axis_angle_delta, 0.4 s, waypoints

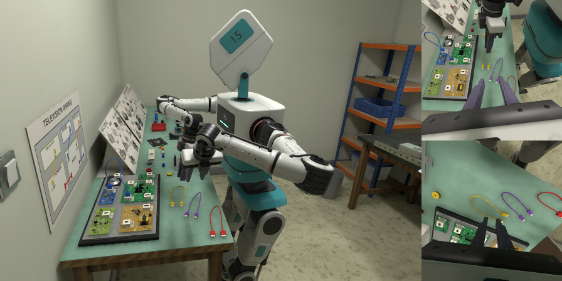R 339 -4 963, 23 3 -97, -15 99 0, 24. L 334 204 1072, 0 -57 -82, -100 0 0, 42. Base. Camera 565 1054 1565, -30 -88 -37, -95 31 2

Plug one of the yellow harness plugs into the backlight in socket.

right position: 0.0 0.2 -1.9; rotation: 0.16 -0.40 0.90 28.4
left position: 0.0 0.0 0.0
base: 0.0 0.0 0.0
